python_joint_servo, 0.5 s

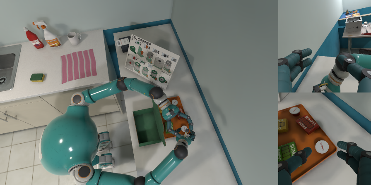R joints 102 46 -29 67 77 -75 64, 750 -103 89, 46 56 -70, 83 -55 11, 53, tips 0 -36 145, 12 34 147, -12 34 147. L joints 132 36 -48 61 -83 50 -117, 669 -151 356, 41 -87 -28, -90 -33 -29, 54, tips 0 37 145, 12 -35 146, -12 -35 146. Torso joints 319. Base. Camera 443 -308 1164, 5 46 -89, 98 -20 -4
right.servo_j([1.776, 0.809, -0.509, 1.161, 1.344, -1.305, 1.112])
right.gripper.move(0.053)
right.move_thumb(0.000, -0.036, 0.145)
right.move_index(0.012, 0.034, 0.147)
right.move_middle(-0.012, 0.034, 0.147)
left.servo_j([2.297, 0.626, -0.833, 1.070, -1.448, 0.869, -2.040])
left.gripper.move(0.054)
left.move_thumb(0.000, 0.037, 0.145)
left.move_index(0.012, -0.035, 0.146)
left.move_middle(-0.012, -0.035, 0.146)
torso.move(0.319)
base.move(0.000, 0.000, 0.000)

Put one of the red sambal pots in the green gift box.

right.servo_j([1.775, 0.786, -0.532, 1.146, 1.313, -1.281, 1.079])
right.gripper.move(0.054)
right.move_index(0.012, 0.034, 0.146)
right.move_middle(-0.012, 0.034, 0.146)
left.servo_j([2.296, 0.626, -0.832, 1.070, -1.447, 0.869, -2.041])
left.move_thumb(0.000, 0.036, 0.145)
left.move_index(0.012, -0.034, 0.147)
left.move_middle(-0.012, -0.034, 0.147)
